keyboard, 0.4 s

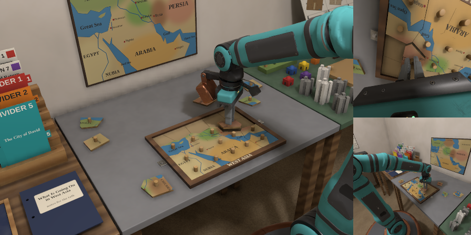R 135 661 977, 0 100 0, -46 0 -89, 10. Camera 702, -3 55 83, 100 6 0

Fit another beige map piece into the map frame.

> f4 s1 x10
